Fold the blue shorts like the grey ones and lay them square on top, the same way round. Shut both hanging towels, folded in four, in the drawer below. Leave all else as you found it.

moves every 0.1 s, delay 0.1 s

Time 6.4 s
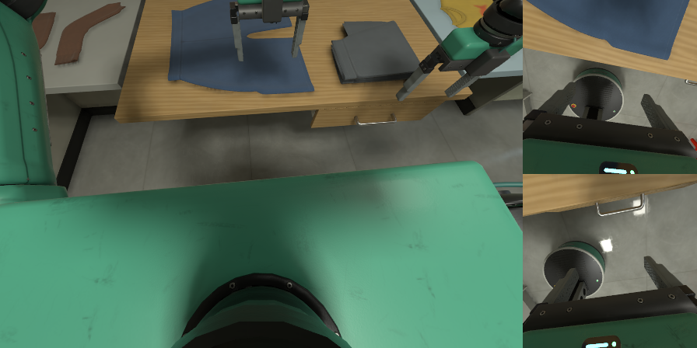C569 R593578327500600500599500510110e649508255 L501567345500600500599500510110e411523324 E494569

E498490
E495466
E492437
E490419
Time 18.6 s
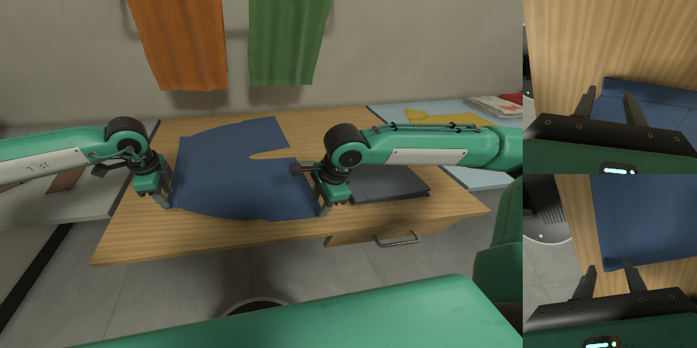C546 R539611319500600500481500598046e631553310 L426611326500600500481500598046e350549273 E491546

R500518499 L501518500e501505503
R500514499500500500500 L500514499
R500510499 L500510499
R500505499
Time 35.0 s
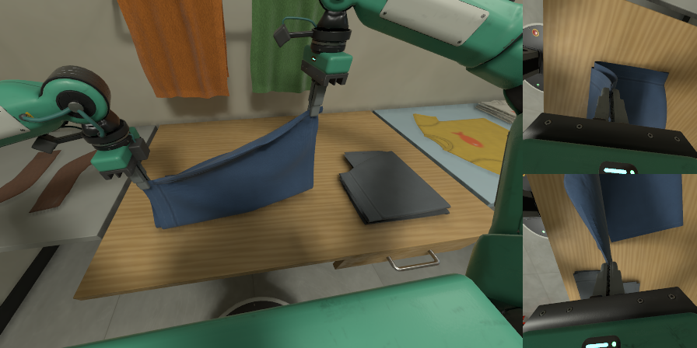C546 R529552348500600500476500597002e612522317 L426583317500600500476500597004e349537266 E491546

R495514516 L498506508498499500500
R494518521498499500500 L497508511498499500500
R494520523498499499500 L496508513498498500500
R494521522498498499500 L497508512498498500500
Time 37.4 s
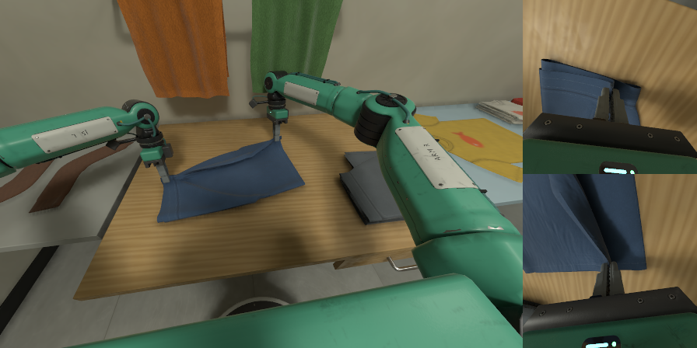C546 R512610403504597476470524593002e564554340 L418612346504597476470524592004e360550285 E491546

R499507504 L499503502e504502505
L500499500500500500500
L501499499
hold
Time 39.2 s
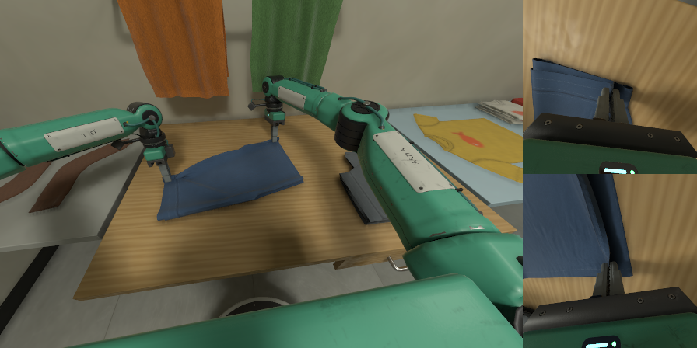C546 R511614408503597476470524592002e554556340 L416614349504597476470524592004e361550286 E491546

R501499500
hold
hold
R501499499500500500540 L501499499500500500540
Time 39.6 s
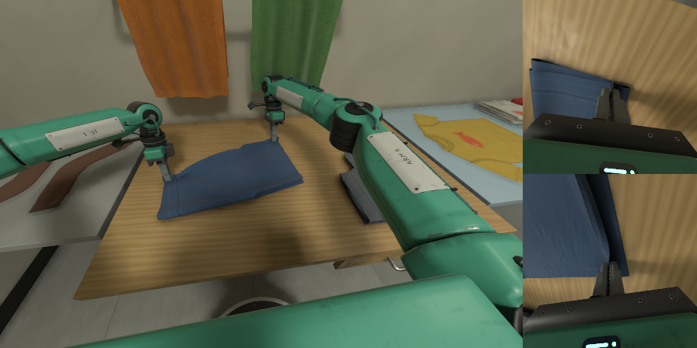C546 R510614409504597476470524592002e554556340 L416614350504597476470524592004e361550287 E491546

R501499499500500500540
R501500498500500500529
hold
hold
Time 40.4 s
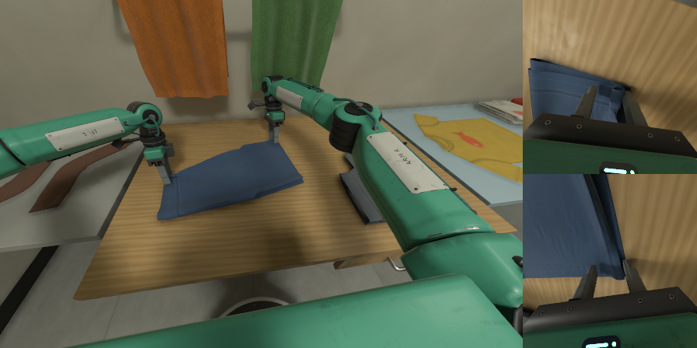C546 R510614409504597476470524592044e554556340 L416614350504597476470524592044e361550287 E491546

R498489510510500502500 L498488511507500501500
R497485509513500502500 L499485511509500501500
R498481505514500502500e523485500 L500482508509500502500
R497479499513500502500e525482498 L502479503508500502500
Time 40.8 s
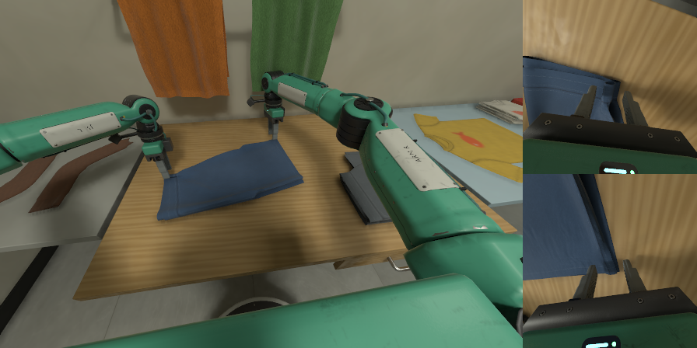C546 R509609413501600492470508595044e562551340 L415609355502599486470514594044e361547285 E491546

R498477493512500502500 L503477502507500501500
R498476488511500502500 L505477502507500501500
R498479486509499502500 L505479502506500501500
R499483487507499502500 L505483501504500501500
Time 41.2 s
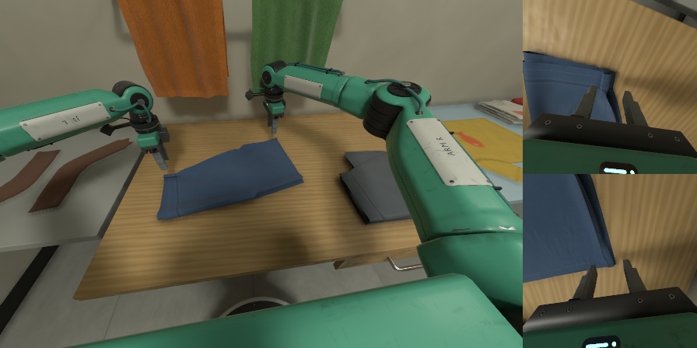C546 R508599410499599510470490595044e575543338 L416599356500600497470503595044e359543283 E491546

R500490491504500501500 L503490500502500500500
hold
hold
hold
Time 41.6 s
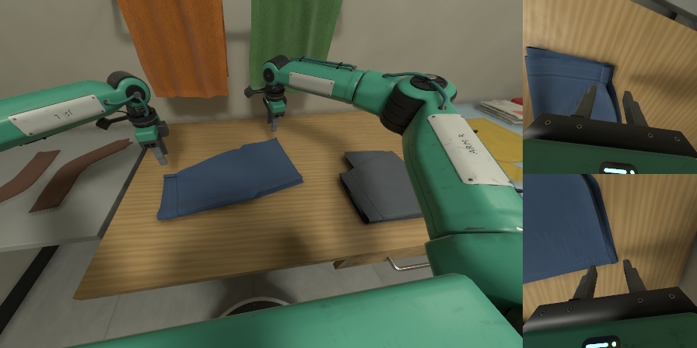C546 R508596408498599515470485594044e578541337 L417596357500600500470500595044e359542283 E491546

hold
hold
hold
R501498500 L501499499
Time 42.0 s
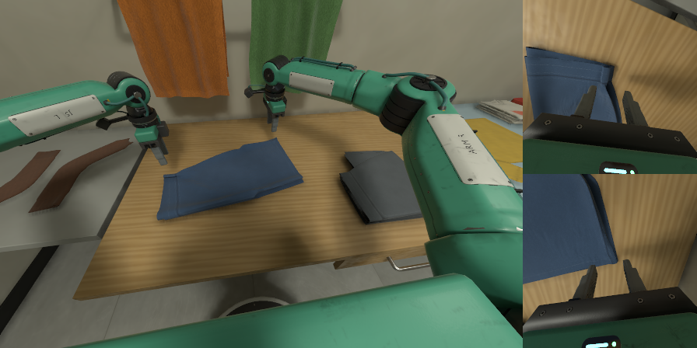C546 R508596408498599515470485594044e578541337 L417596357500600500470500595044e359542283 E491546

hold
R501499499
hold
hold
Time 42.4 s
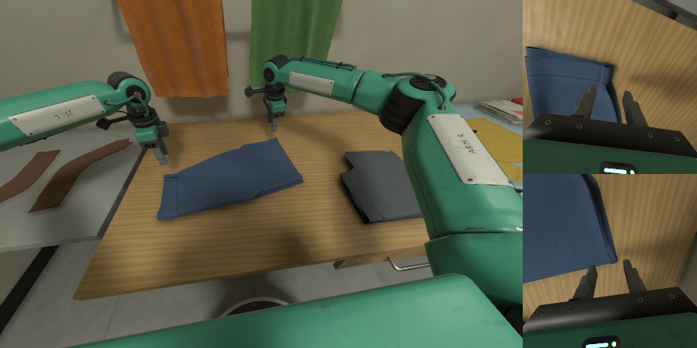C546 R508596408498599515470485594044e578541337 L417596356500600500470500595044e360542283 E491546

hold
hold
hold
hold
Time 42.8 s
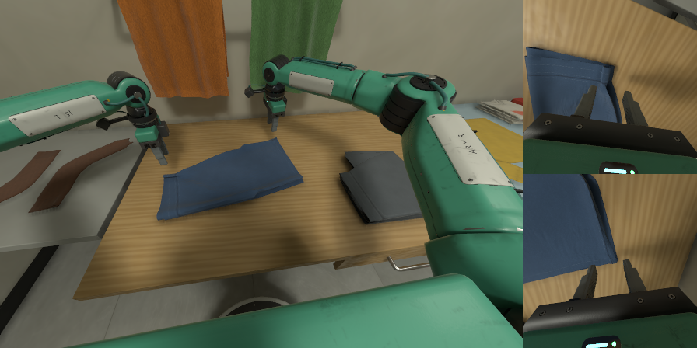C546 R508596408498599515470485594044e578541337 L417596356500600500470500595044e359542283 E491546

hold
R499499498499504501536 L506499496500504500536
R496499496499509501500 L512499493500508500500
R493499495498513501500 L519499489500513500500
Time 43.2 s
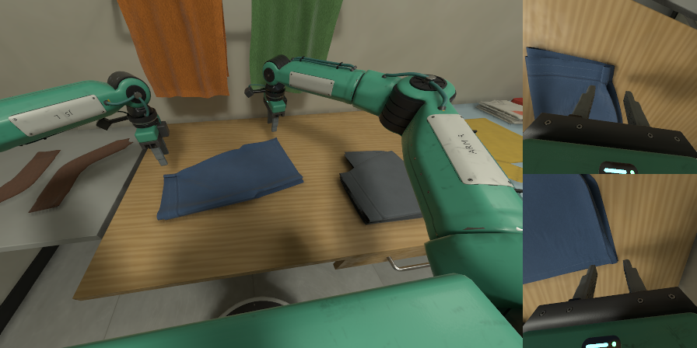C546 R507596407498599514474486596054e578542337 L419596356500600500474500597070e360542284 E491546

R490499494497517501500e484498503 L524499487500517500500
R489500493497518501500 L526499487500519500500
R488499492497518500500 L526498487500519500500
R488500492497519501500 L526498488500518500500e509497509
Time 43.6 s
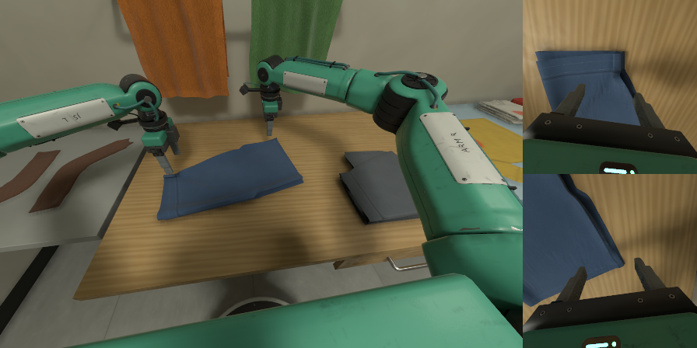C546 R503596405500599510499490599080e572541338 L429596351500600500499500600080e362542287 E491546

R487500492497519501500 L527499488500518500500e510497510
R488500491497518501500 L527499489500519500500e511498511
R486500491497518501500 L528499490500519499500
R486500491497519501500 L528499491500518499500
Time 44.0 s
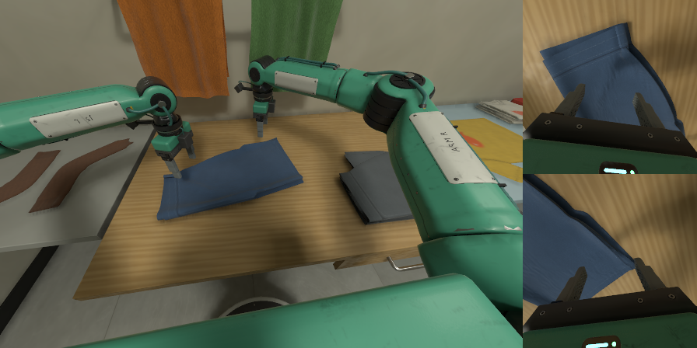C546 R497596402501600505527495596080e567541338 L441596346500600500528500596080e367541291 E491546

R486500491497519501500 L528500491500518500500
R486501490498518501500 L528499492500519500500
R486501490498518501500e487501501 L528499493500519500500
R485501490498518501500e487499500 L529500494500518500500
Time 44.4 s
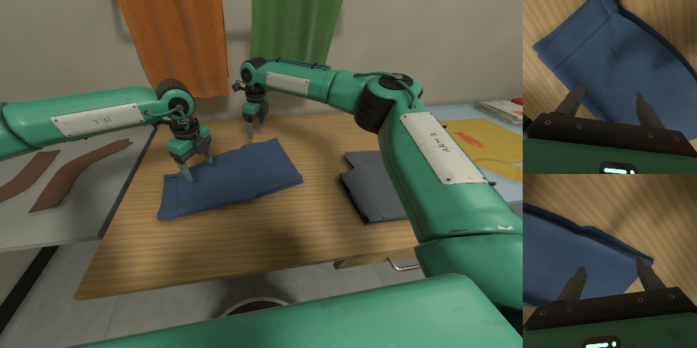C546 R490597398501600501553499585080e562541339 L453596343500600500554500584080e373541297 E491546

R484502490500519501500e487500501 L529502494500518500500
R484505489500519500500e487503501 L529505494500519500500
R484506489500519500500e487503501 L530507495500519499500
R483507489500519500500e487503500 L531509496500519499500
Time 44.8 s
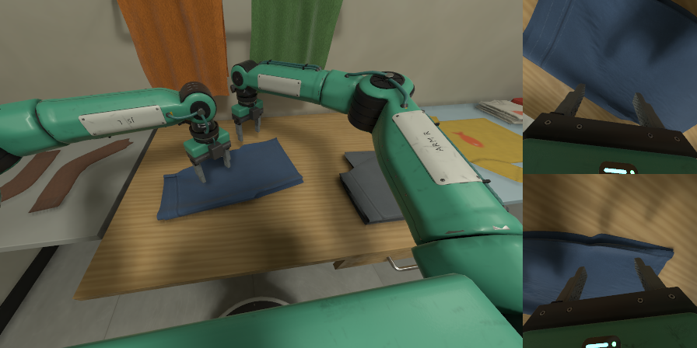C546 R483599394500600500575500566080e558541339 L466598341500600500575500566080e382542303 E491546

R482508488500518500500e486504500 L531510496500519500500
R481509487500518500500e486505500 L532511497500518500500
R482509487500518500500e486505500 L531511498500518500500
R485508489500515500500e487505500 L525510498500515500500
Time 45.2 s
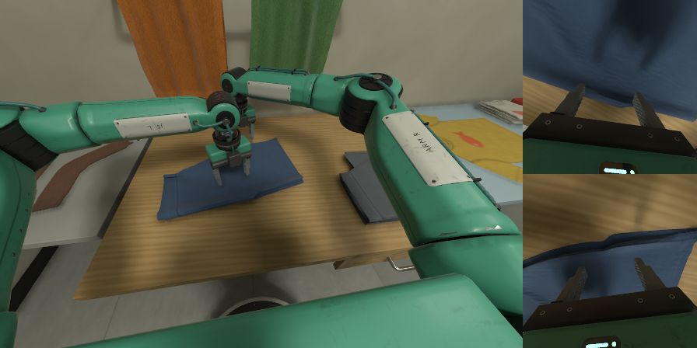C546 R475603389500600500591500542080e553542338 L479603340500600500591500542080e393545310 E491546

R490505493500511501500e492504500 L518507498500510499500
R494502496 L509503499500505499500
R498500498500501500500 L503500499
hold
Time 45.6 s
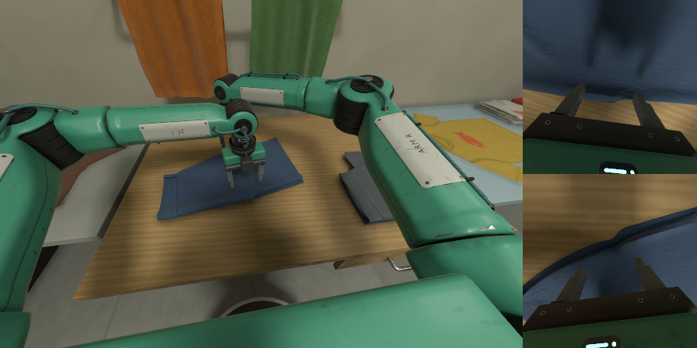C546 R471606386500600500596500530080e551542338 L486605339500600500596500529080e397546312 E491546

L500499499
hold
hold
hold
R501502498 L500503499
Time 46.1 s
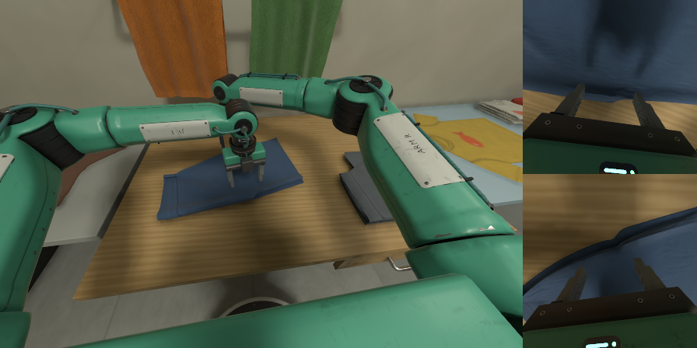C546 R471605387500600500596500530080e551542338 L486605339500600500595500530080e397546312 E491546

R501507498 L500507499
R500512499 L500512499
R500515500 L500515499
R500517499 L500517499
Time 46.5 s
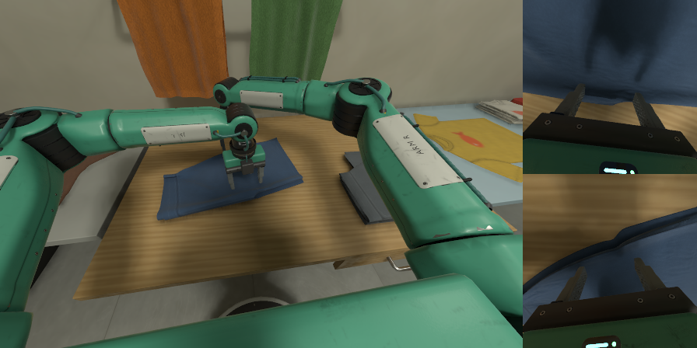C546 R471610386500600500596500530080e551545339 L486610339500600500595500530080e397549312 E491546

R500516499 L501516499
R501513499 L501513499
R501509499 L500509499
L500504499
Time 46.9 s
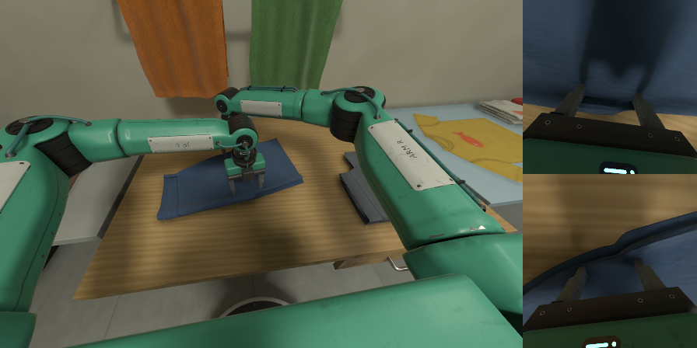C546 R471616386500600500596500530080e551549339 L486616339500600500595500530080e397553313 E491546

hold
R500503499 L500501500
hold
R501502499500500500497 L500501499500500501497
hold
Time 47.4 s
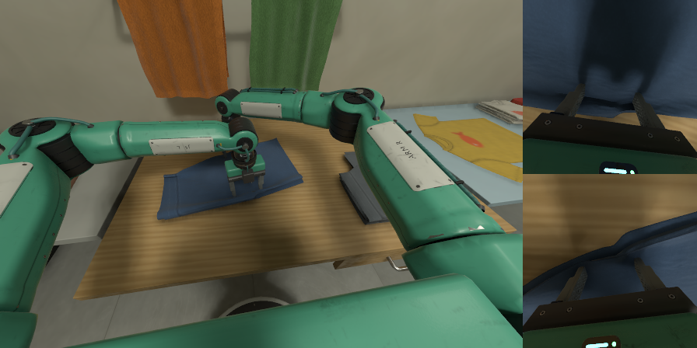C546 R471616387500600500596500530079e551549340 L486617340500600500595500530080e397553313 E491546

R500502499500500500497 L500501500500500500497
hold
R500502499500500500497 L499501499500500500497
hold
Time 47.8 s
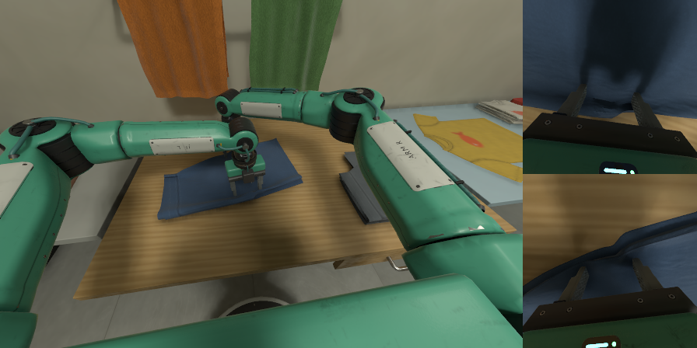C546 R471616387500600500596500530072e551549340 L486617340500600500595500530073e397553313 E491546

R501502499500500500497 L500501499500500500497
hold
R500502499500500500497 L500501499500500500497
hold
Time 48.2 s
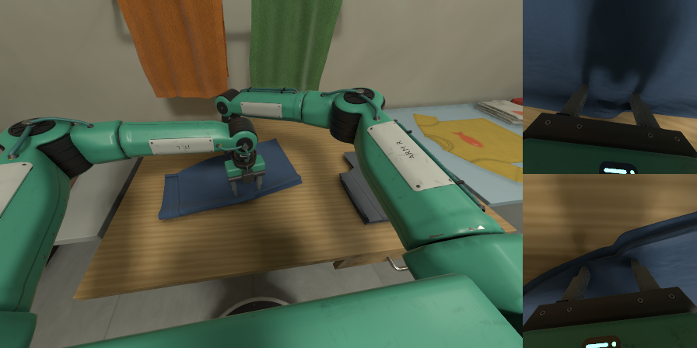C546 R471616387500600500596500530066e551549340 L486617340501600500595500530067e397553313 E491546

R500502499500500500497 L500501499500500500497
hold
R501502499500500500497 L500501499500500500497
hold
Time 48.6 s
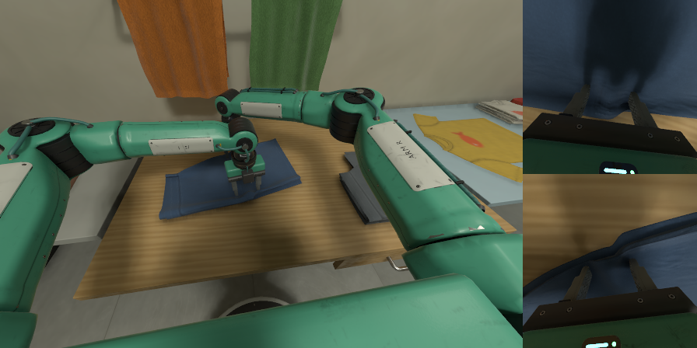C546 R471616387500600500596500530061e551549340 L486617340501600500595499530062e397553313 E491546

R500502499500500500497 L500501500500500501497
hold
R500502499500500500497 L500501499500500500497
hold
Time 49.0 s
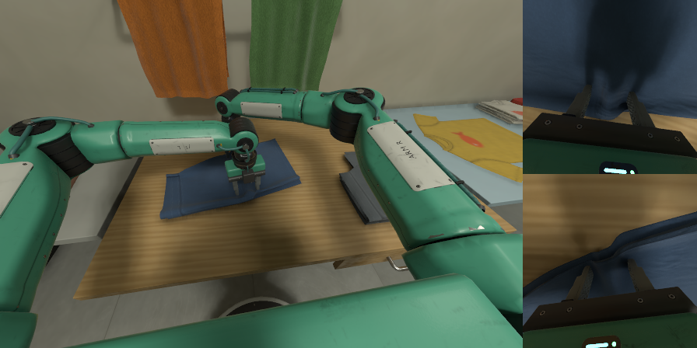C546 R471616387500600500596500530056e551549340 L486617340500600500596500530057e397553313 E491546

R500502499500500500497 L500501499500500500497
hold
R501502499500500500497 L500501499500500500497
hold
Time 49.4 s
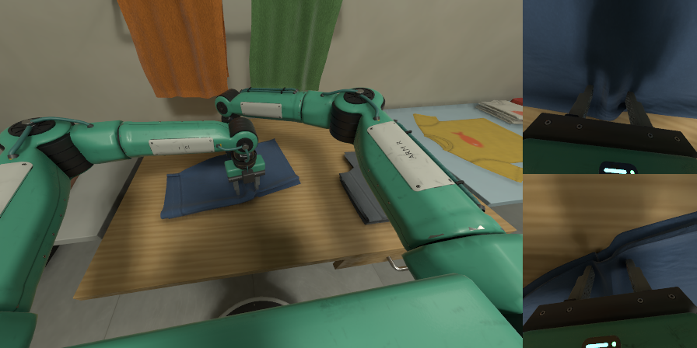C546 R471616387500600500596500530051e551549340 L486617340500600501595500530051e397553313 E491546

R500502499500500500497 L500501499499500500497
hold
R501502499500500500497 L501501499500500500497
hold
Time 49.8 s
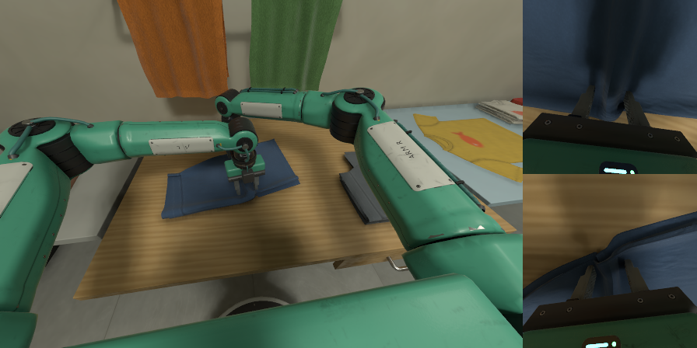C546 R471616387500600500596500530046e551549340 L486617340500600500595500530046e397553313 E491546

R500502500500500500497 L500501499500500500497
hold
R500502499500500500497 L500501499500501500497
hold
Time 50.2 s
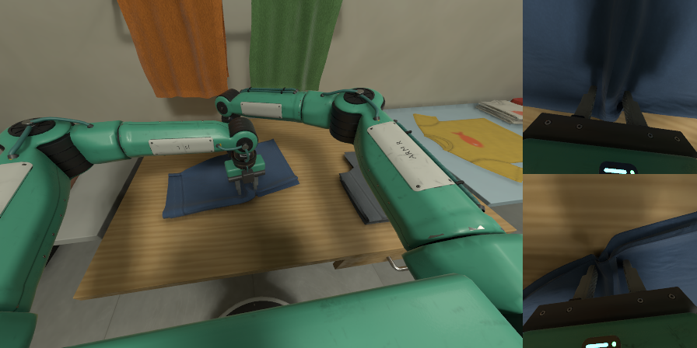C546 R471616387500600500596500530041e551549340 L486617340500600500596500530041e397553313 E491546

R501502499500500500497 L500501499500500500497
hold
R500502499500500500497 L500501499500500500497
hold
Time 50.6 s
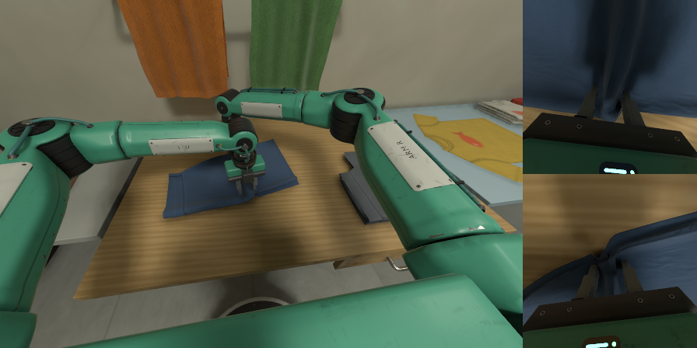C546 R471616387500600500596500530036e551549340 L486617340500600500596499529036e397553313 E491546

R500502499500500500497 L500501499500500500497
hold
R501502499500500500497 L500501499499500500497
hold
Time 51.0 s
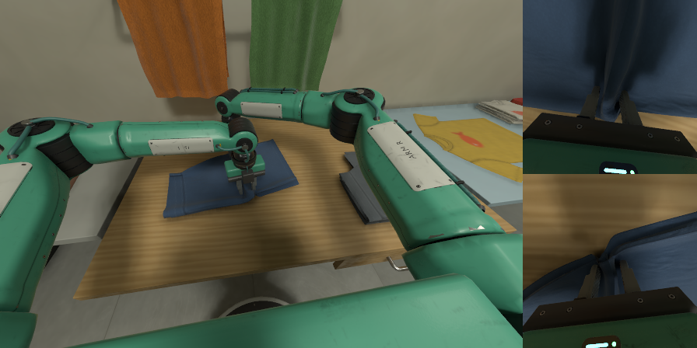C546 R471616387500600500596500530031e551549340 L486617340500600501596499529031e397553313 E491546

R500502500500500500497 L501501499500500500497
hold
R501502499500500500497 L500501499500500500497
hold
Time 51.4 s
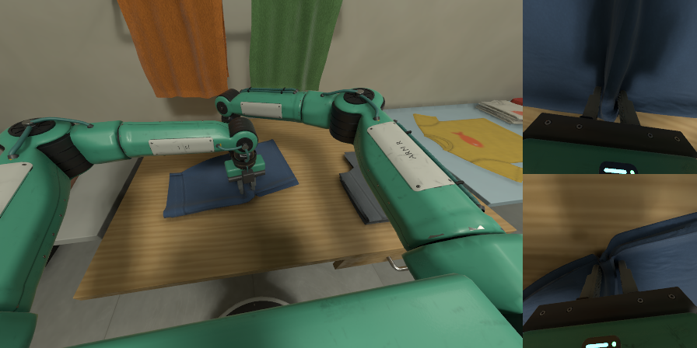C546 R471616387500600500595500530027e551549340 L486617340501600500596499529026e397553313 E491546

R501502499500500500497 L500501499500500501497
hold
R501502499500501500497 L500501499500500500497
hold
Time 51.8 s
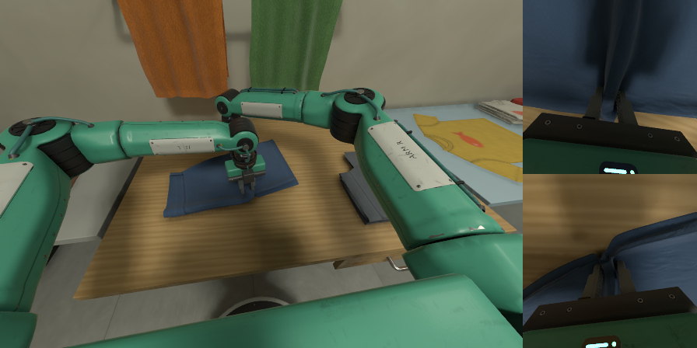C546 R471616387500600500595500530023e551549340 L486617340500600501596500529021e397553313 E491546

R501502500500500500497 L500501499499500500497
hold
R501503500500500499497 L500501499500500500497
Re494500500
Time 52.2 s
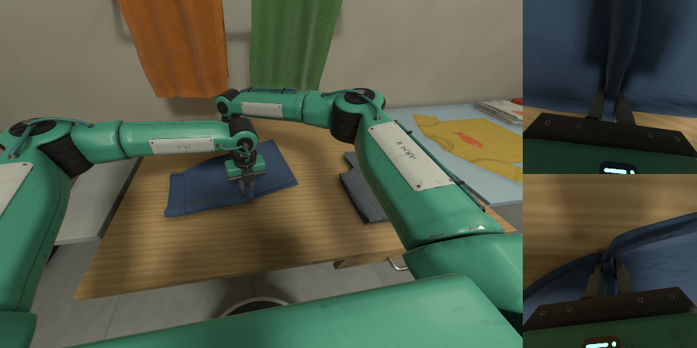C546 R471616387500600500596500529019e551549340 L486617340500600500596500529017e397553313 E491546

R501502499500500500500 L499501499500500500497
hold
R501502500500500500497 L500501499
R501502500500500500508
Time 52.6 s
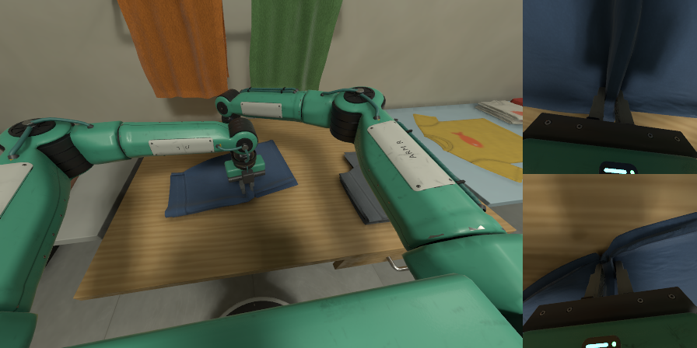C546 R471616387500600500596500530018e551548339 L486617340501600500596499529016e397553313 E491546

R501502500500500500508
hold
hold
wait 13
R501501499500500499504 L500501499500500501494
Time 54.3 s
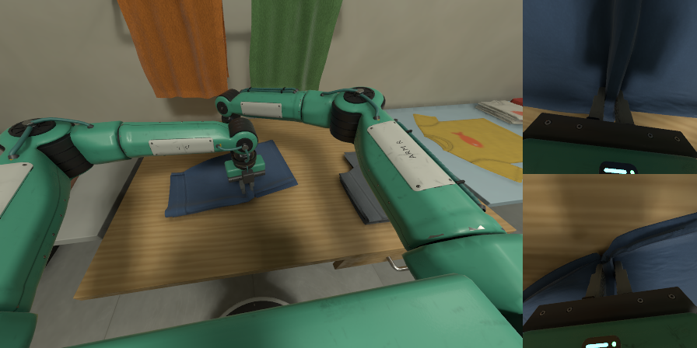C546 R471616387500600500595500530017e551548340 L486617340501600500596499529016e397553313 E491546

hold
R501501500500501500504 L500500499
hold
R501502500500500500504 L500500499499500500495
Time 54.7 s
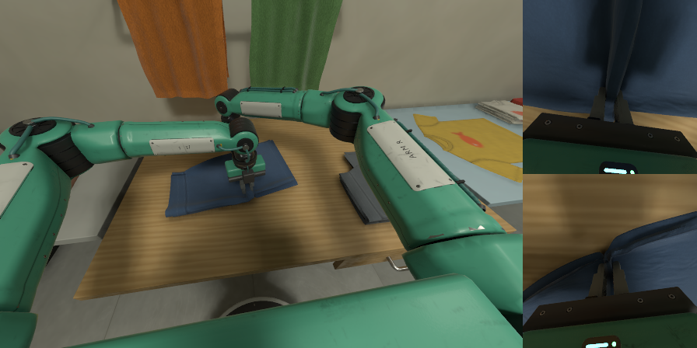C546 R471616386500600500596500529011e550548339 L486617340500600501596500529014e397553313 E491546

hold
R501502500500500500504 L500500499500500500500
hold
R501503500500500500504
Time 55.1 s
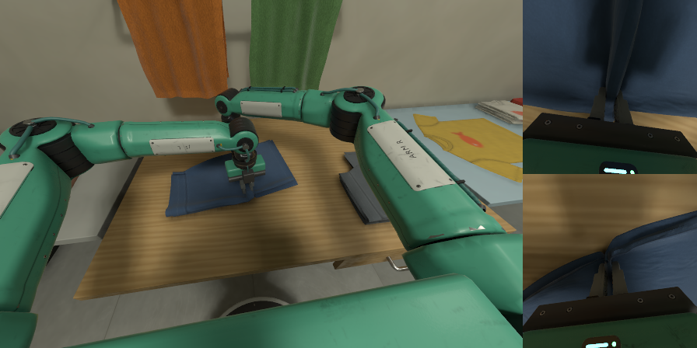C546 R471616386500600500596500529008e550548339 L486617340500600500596500529014e397553313 E491546

R500499500500500500504 L500497499
R500492500 L500490499
R500483499 L500481499
R500474499 L500473498
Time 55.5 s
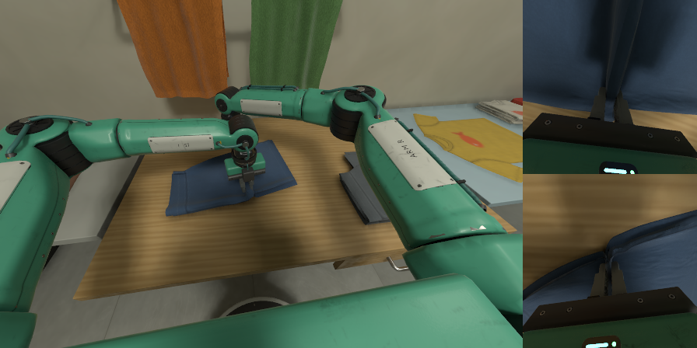C546 R471612386500600499596500530007e551546339 L486613339500600500596500529014e397550312 E491546

R500468498 L500468498
R500467498e497483497 L500467498
R500468498 L500468498
R499468498 L499468497500501500500e500483497
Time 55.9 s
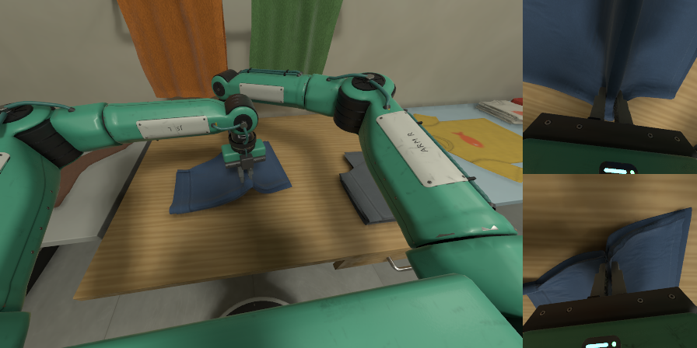C546 R471599386500600500596500529007e551539338 L486599339500600500596500529014e397544312 E491546

R500468497501501500500 L499468496e499482496
R499468495501502500500 L498468495500501500500
R499468493500502500500 L497468493500502500500
R498468493500502500500 L495468492
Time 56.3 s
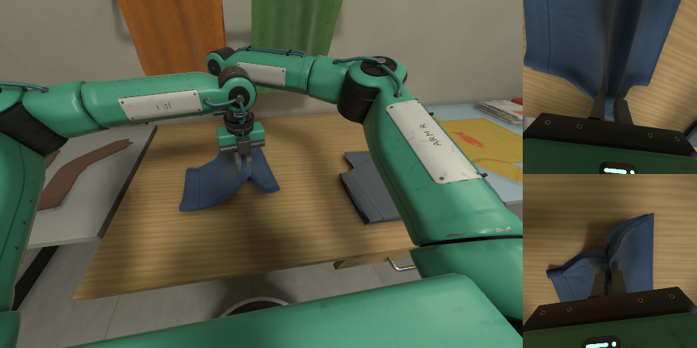C546 R471585384500600500596500528007e551533336 L484585337500600500596500527014e396536309 E491546

R497468492500502500500e495485495 L495469491499501500500
R497469491500502500500e494484495 L494469490499502500500
R497470491500502500500e494486495 L493470489500502500500
R497471490500502500500e494488495 L493471489500502500500
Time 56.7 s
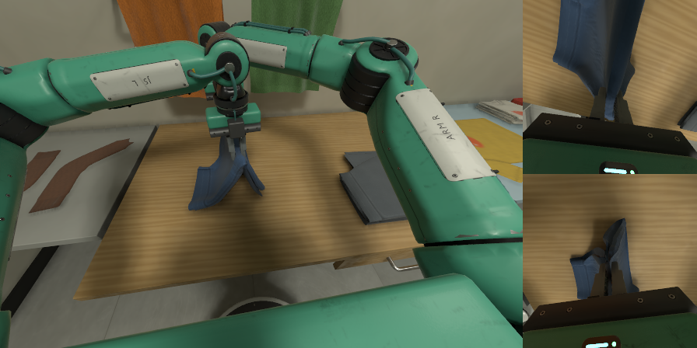C546 R469572381500600500597500525007e550526334 L482572333500600500597500525014e394529306 E491546

R496471490500502500500e494488494 L492472489
R495472490500502500500 L491472489500502500500
R492473490500502500500 L489474489500503500500
R491475489500502500500 L488475488e490487489
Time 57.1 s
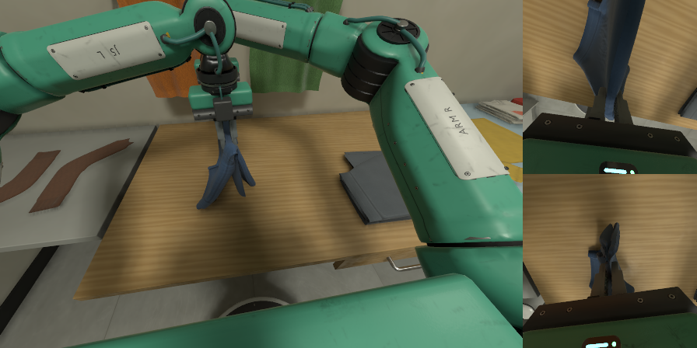C546 R467560377500600500598500522007e547520331 L477560329501600500598499521014e390524303 E491546

R489475489500503500500 L485475488500502501500e488477482
R488475487500503500500 L484475487500503501500e487478481
R486475486501502500500 L482475485e485488484
R485477486501502500500 L481476485500502500500e484491484
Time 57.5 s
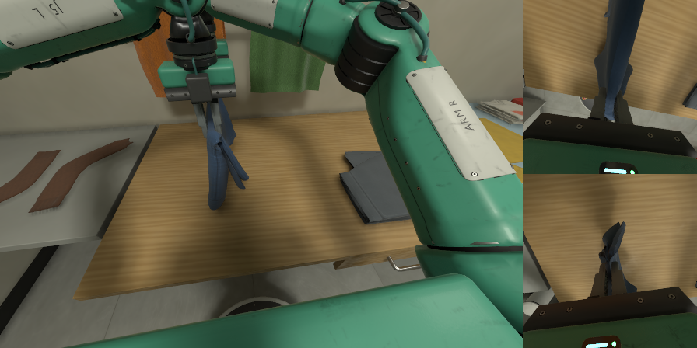C546 R461549372500600500598500518007e541514328 L470549323500600500598500519014e384516295 E491546

R486480488500502500500 L483480487500502500500e486486481
R489485490500502500500 L486485490499502500504e489486483
R494490494 L492490493
hold
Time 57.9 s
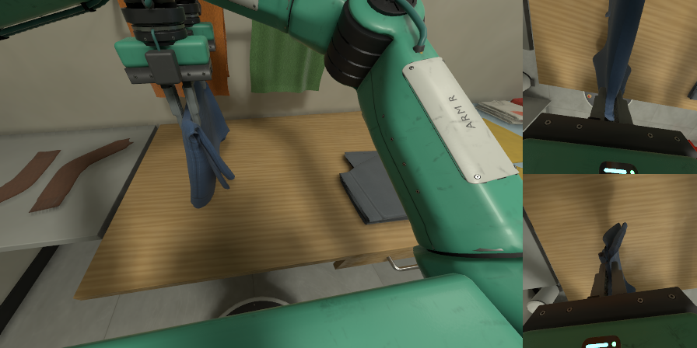C546 R456543368500600500599500516007e536512326 L464543319500600500599500516013e380511288 E491546

L501498499
R502499499
hold
L501499498
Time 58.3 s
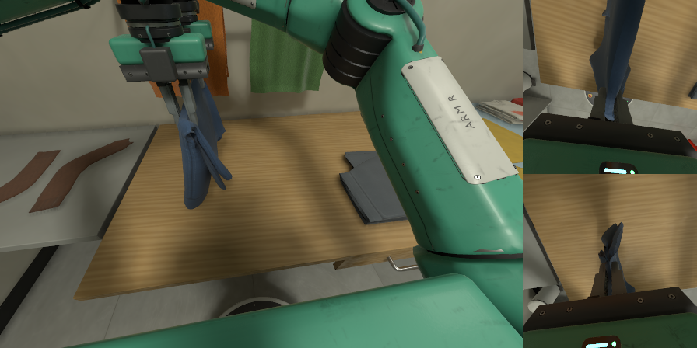C546 R456543367500600500599500516007e536511325 L464543319500600499599500516013e380511288 E491546

hold
hold
hold
hold
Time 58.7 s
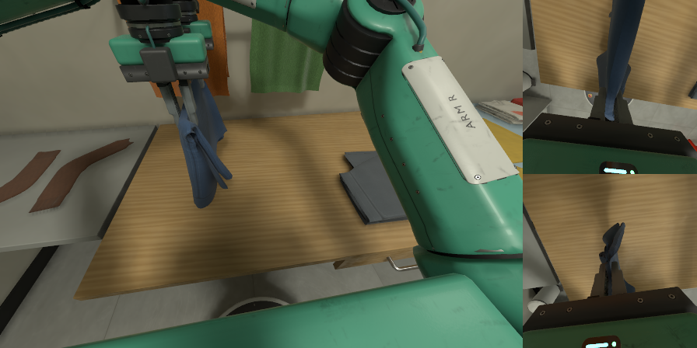C546 R456543367500600500599500516007e536511325 L464543319500600499599500516013e380511288 E491546

hold
hold
hold
hold
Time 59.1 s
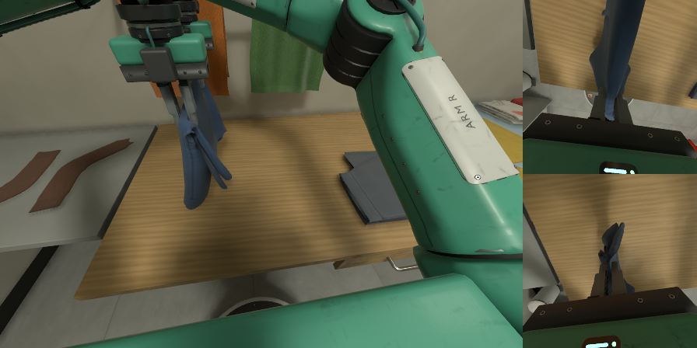C546 R456543367500600500599500516007e536511325 L464543319500600500599500516013e380511288 E491546

hold
hold
hold
hold
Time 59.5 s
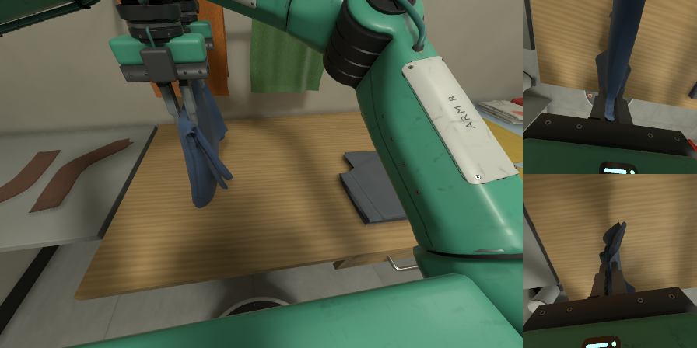C546 R456543367500600500599500516007e536511325 L464543319500600500599500516013e380511288 E491546

hold
hold
hold
hold
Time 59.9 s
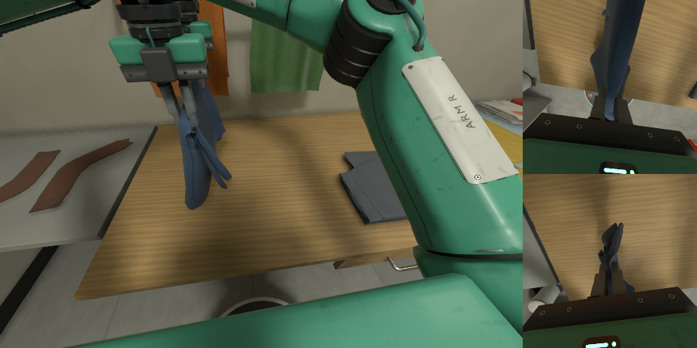C546 R456543367500600500599500516007e536511325 L464543319500600500599500516013e380511288 E491546

hold
hold
hold
hold
